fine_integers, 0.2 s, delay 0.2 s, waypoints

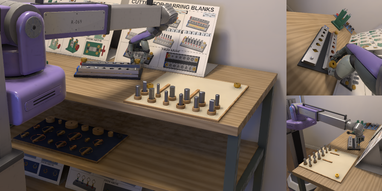R 773 -2 55, -1 3 -100, -14 99 4, 25, tips 15 27 122, 23 67 123, 6 67 123, -9 32 78, -18 32 70. Base. Camera -864 -854 626, 83 42 -37, 45 -89 1
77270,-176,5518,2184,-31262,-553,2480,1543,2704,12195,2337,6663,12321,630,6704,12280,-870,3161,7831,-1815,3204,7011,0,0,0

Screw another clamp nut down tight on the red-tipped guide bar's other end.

77234,-211,5495,-538,-31343,-545,603,1609,3984,11861,2263,5780,12218,631,5994,12109,-870,3061,7631,-1715,3204,6911,17,19,4
